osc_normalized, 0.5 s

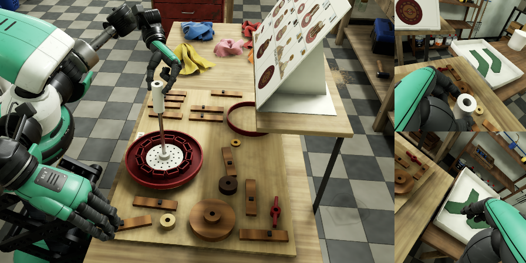R 411 -427 322, 0 0 -100, 100 0 0, 96, tips 15 -12 123, 21 106 124, 4 106 125, -13 107 122, -28 104 102. L 466 -1 315, -22 -75 -62, -96 26 3, 15, tips 16 -26 124, 16 -66 125, 7 -45 62, -10 -43 56, -22 -42 51. Base. Camera 652 -749 826, -8 75 -66, 99 10 -1

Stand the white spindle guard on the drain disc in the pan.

[0.000, 0.000, 0.000, 0.000, 0.000, 0.000, -1.00, 0.000, 0.000, 0.000, 0.000, 0.000, 0.000, 0.000, 0.000, 0.000, 0.000, 0.000, 0.000, 0.000, 0.000, 0.000, -0.007, 0.001, -0.545, 0.000, 0.000, 0.000, 1.00, 0.000, 0.000, 0.000, 0.000, 0.000, 0.000, 0.000, 0.000, 0.000, 0.000, 0.000, 0.000, 0.000, 0.000, 0.000, 0.000, 0.000, 0.000]
